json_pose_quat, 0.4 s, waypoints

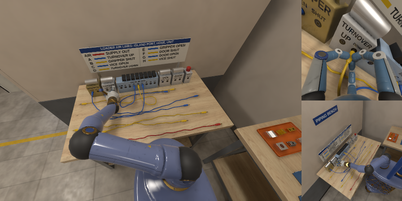R 662 302 61, 93 9 -36, 14 -98 10, 8, tips 0 -14 132, 8 4 131, -12 7 132. Base. Head -12 52. Camera 13 137 710, 60 -13 -79, -21 -98 0
{"arm": {"position": [0.662, 0.302, 0.061], "rotation": [0.003, 0.821, 0.088, 0.564], "gripper": 0.008, "thumb": [0.000, -0.014, 0.132], "index": [0.008, 0.004, 0.131], "middle": [-0.012, 0.007, 0.132]}, "base": [0.000, 0.000, 0.000], "head": [-0.209, 0.907]}

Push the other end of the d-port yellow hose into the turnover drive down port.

{"arm": {"position": [0.664, 0.301, 0.063], "rotation": [-0.005, 0.831, 0.090, 0.550], "gripper": 0.000, "thumb": [-0.001, 0.000, 0.121], "index": [0.004, 0.003, 0.130], "middle": [0.004, -0.009, 0.113]}}
